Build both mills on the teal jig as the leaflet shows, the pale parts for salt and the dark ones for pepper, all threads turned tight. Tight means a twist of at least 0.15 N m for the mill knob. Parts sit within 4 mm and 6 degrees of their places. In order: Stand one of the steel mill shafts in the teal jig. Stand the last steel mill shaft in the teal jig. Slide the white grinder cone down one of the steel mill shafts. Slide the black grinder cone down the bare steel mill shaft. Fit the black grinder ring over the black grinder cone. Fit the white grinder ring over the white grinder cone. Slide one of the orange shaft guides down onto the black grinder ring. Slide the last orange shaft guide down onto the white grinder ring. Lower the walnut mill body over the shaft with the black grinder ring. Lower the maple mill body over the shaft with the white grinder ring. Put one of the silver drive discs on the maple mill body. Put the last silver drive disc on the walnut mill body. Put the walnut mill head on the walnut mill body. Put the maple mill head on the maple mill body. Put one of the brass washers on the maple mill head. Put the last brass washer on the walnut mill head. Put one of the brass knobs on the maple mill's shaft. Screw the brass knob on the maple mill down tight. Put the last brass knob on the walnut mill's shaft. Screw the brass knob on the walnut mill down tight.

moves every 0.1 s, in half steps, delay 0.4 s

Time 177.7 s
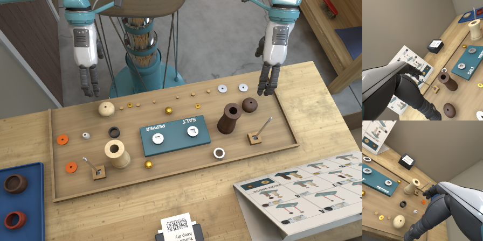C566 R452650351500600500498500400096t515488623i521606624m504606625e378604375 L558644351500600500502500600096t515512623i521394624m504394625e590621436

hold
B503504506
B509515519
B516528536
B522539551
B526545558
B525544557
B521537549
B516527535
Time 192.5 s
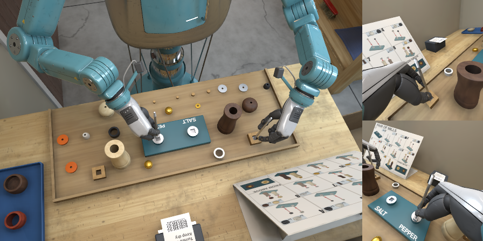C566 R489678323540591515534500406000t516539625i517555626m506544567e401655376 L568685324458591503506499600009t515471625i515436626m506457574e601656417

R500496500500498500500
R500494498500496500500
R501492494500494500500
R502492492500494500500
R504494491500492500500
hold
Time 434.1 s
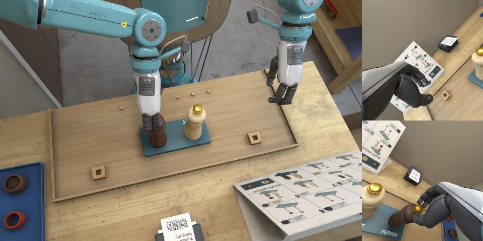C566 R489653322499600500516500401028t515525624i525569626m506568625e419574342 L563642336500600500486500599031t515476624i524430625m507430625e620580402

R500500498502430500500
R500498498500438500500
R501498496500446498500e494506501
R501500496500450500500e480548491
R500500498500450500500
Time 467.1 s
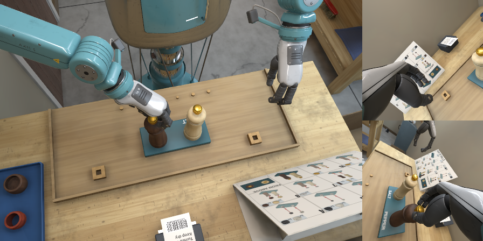C566 R489654321499600500595501468027t518527624i523567625m506570625e399584347 L563642336500600500486500599031t515476624i524430625m507430625e619580402

hold
hold
Rt500501500i500499500m500499500
R501502502t500504500i500496500m500496500
Rm500496500
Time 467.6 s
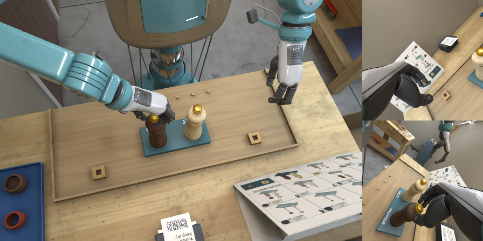C566 R489653321500600500600500497029t516525624i524569625m506569625e400591346 L563642336500600500486500599031t515476624i524430625m507430625e619580402

R500500502t499504500i500496500m500496500
Rt499504500i500496500m500496500
Ri500496500m500496500
Rt500499500i499500500m500501500
Rt501510497i499496498m500496498
Rt502521493i499491497m499492496
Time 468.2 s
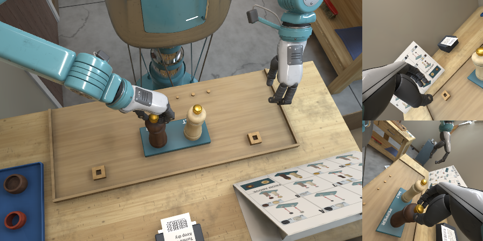C566 R489654321500600500600500497021t515529624i524565625m506565625e400591346 L563642336500600500486500599031t515476624i524430625m507430625e619580402

Rt503528489i498487495m499487494
Rt503525490i498487496m499488495
Ri498486496m500487495
hold
R500500500500504502500t502524491i498486495
R500500500500520502500
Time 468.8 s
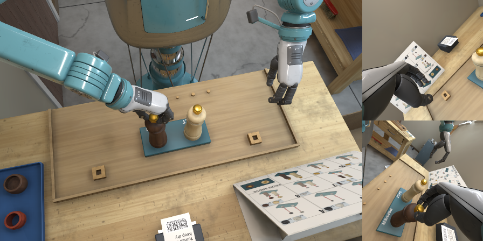C566 R489654321500600500600500497016t515532623i524563625m506563624e400591346 L563642336500600500486500599031t515476624i524430625m507430625e619580402

R500500500500536500500
R498500500500544500500
R498500501500542500500
R500500500500528500500t506525490i497488496
hold
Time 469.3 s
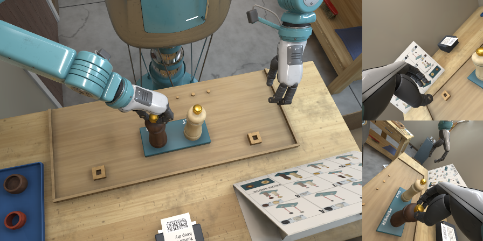C566 R489654321499600500599501488016t514532624i525562625m507563625e399589346 L563642336500600500486500599031t515476624i524430625m507430625e619580402

hold
Rt509525490
R498500500500502500500
R498500500500514500500
R498500501500524500500
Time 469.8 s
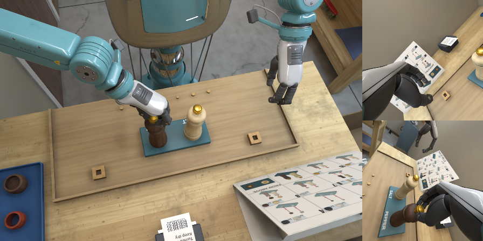C566 R489654321500600500593500464016t511532623i524561625m507564625e398587347 L563642336500600500486500599031t515476624i524430625m507430625e619580402

R500500500500518500500t510525490m498486494
R500500500
Rt512526490m499485493
hold
Rt510519493i498491497m500489495
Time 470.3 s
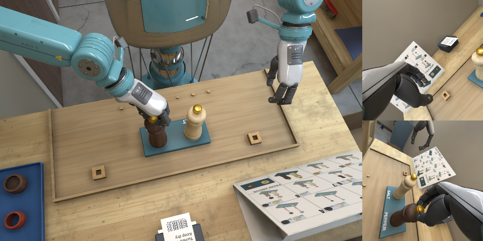C566 R489654322500600500589500454016t510532623i524561625m507564625e398587347 L563642336500600500486500599031t515476624i524430625m507430625e619580402

R498500500500504500500t503507498i499497499m499496499
Rt500499500i500501500m499500500
Rt500499500i500502500m499501500
R500498498500500500500t501499500i500502500m499502500
Rt501498500i500502500m500502500
R500496500t502494500i500506500m500505500
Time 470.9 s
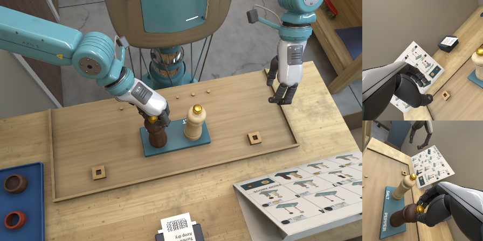C566 R489654322500600500588500453018t509531623i524562625m506565625e398587347 L563642336500600500486500599031t515476624i524430625m507430625e619580402

R500488500t504488500i500513500m500510500
R500476500t504485501i500517501m501515500
R496468499502502500500t503483501i500518501m501517500
R488466497502506500500t502483501i500516500m501517500
R466470494500516500500t501488500m500510500
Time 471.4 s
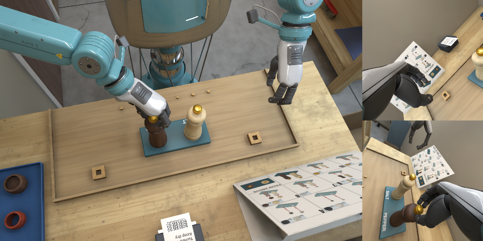C566 R488652321500600500588500453031t511524624i524570625m505571625e398587348 L563642336500600500486500599031t515476624i524430625m507430625e619580402

R443474488500526500500
R430480485500532500500
R424482484500534502500
R422486483500534502500
R420486483500534500500e455510549
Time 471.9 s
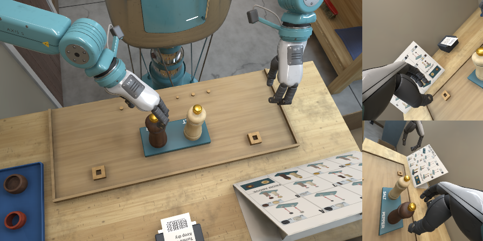C566 R482644320500600501583500444074t515503625i524591625m506591626e392585352 L563642336500600500486500599031t515476624i524430625m507430625e619580402

R420488483500534500500e460510548
R421490485500534500500
R421492485500536502500
R422494483500534502500
R430500483502530500500
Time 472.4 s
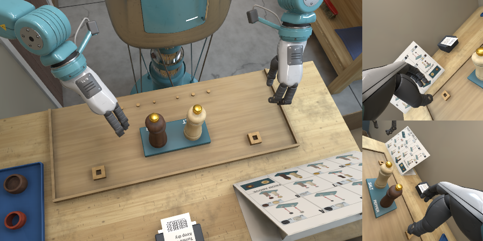C566 R461640316500600500561500421075t515502624i524591625m506591626e379588365 L563642336500600500486500599031t515476624i524430625m507430625e619580402

R444504487502526500500
R466504494500516502500
hold
hold
hold
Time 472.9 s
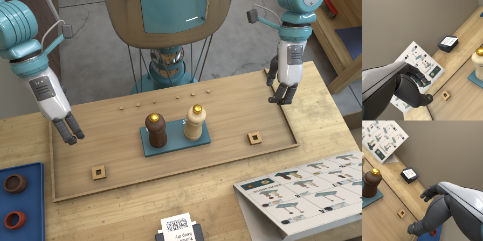C566 R442640312500600501535501406075t515502624i524591625m506591626e372593375 L563642336500600500486500599031t515476624i524430625m507430625e619580402

hold
R524502504500504500500t500503500i499497500m500497500
R549502510500510500500t500508500i499491500m500492500
R570502515500514500500t500512500i500487500m500488500e538464445
R582504518500516500500t500512500i500488500m500488500
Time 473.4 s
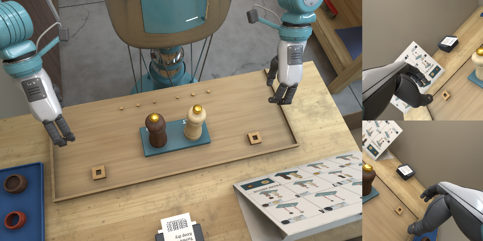C566 R440640312500600500533500406075t515502624i524591625m506591626e372594376 L563642336500600500486500599031t515476624i524430625m507430625e619580402

R586504518500518500500t500511500i500488500m500488500
R586506520500518498500t500510500i500495500m500494500
R586506520500518498500i500495500m500494500e584464432
R586506518500518500500t500503500i500497500
R584506518500520500500i500498500m500498499
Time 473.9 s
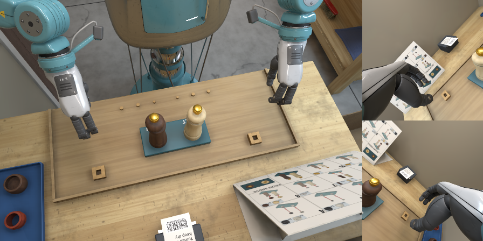C566 R458641315499600500521500402046t515516624i524576625m506577626e383585361 L563642336500600500486500599031t515476624i524430625m507430625e619580402

R582508518500520500500t501508498i500495499m500495498
R572512515500516500500t500502500i500499500m500498500
R558514514500512498500t501507499i500497500m500496500e574494473
R533520508499508498500t500497501i500502501m500502501
R512526503i500501500
